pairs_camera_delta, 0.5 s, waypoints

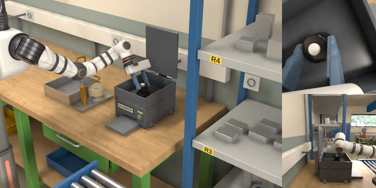R -9 -33 1905, 37 93 -2, -78 30 -55, 46. Camera 1018, -1 -89 -46

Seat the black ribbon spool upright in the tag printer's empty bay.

position x=-1 y=+16 z=+9 rotation rx=+0.1 ry=+0.0 rz=-0.1 grip=-10
